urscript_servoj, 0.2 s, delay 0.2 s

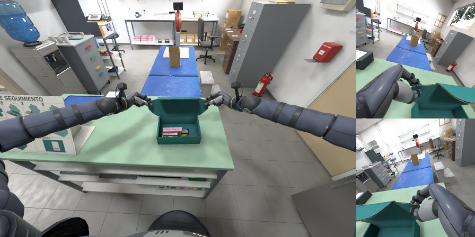R joints 83 47 -99 92 62 -15 92, 655 -100 179, 11 81 -58, 99 -14 0, 3, tips 15 37 125, 24 56 125, 7 54 126, -10 40 66, -21 39 60. L joints 74 63 -89 105 40 -23 111, 624 200 180, 29 -76 -58, -94 -35 0, 2, tips 15 -36 124, 24 -52 126, 7 -53 126, -9 -40 66, -21 -39 59. Torso joints 747. Base. Head 5 47. Camera 130 7 599, 68 6 -73, 9 -100 0
servoj([1.4534, 0.8266, -1.7270, 1.6136, 1.0881, -0.2695, 1.6000]) # right
rq_move(247) # right
set_thumb([0.015, 0.037, 0.125]) # right
set_index([0.024, 0.056, 0.125]) # right
set_middle([0.007, 0.054, 0.126]) # right
set_ring([-0.010, 0.040, 0.066]) # right
set_little([-0.021, 0.039, 0.060]) # right
servoj([1.2958, 1.1058, -1.5524, 1.8325, 0.7030, -0.3947, 1.9414]) # left
rq_move(250) # left
set_thumb([0.015, -0.036, 0.124]) # left
set_index([0.024, -0.052, 0.126]) # left
set_middle([0.007, -0.053, 0.126]) # left
set_ring([-0.009, -0.040, 0.066]) # left
set_little([-0.021, -0.039, 0.059]) # left
set_torso([0.747])
set_base([0.000, 0.000, 0.0000])
set_head([0.0884, 0.8145])

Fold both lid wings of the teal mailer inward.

servoj([1.3700, 0.8428, -1.6164, 1.6616, 0.9139, -0.3521, 1.7351]) # right
rq_move(255) # right
set_thumb([0.015, 0.045, 0.122]) # right
set_index([0.023, 0.051, 0.124]) # right
set_middle([0.006, 0.047, 0.122]) # right
set_ring([-0.010, 0.040, 0.064]) # right
set_little([-0.021, 0.040, 0.058]) # right
servoj([1.2563, 1.1100, -1.5073, 1.8679, 0.6364, -0.4529, 2.0123]) # left
rq_move(254) # left
set_thumb([0.017, -0.050, 0.120]) # left
set_index([0.022, -0.046, 0.123]) # left
set_middle([0.005, -0.046, 0.122]) # left
set_ring([-0.009, -0.040, 0.063]) # left
set_little([-0.021, -0.039, 0.057]) # left
set_base([0.000, 0.000, -0.0001])
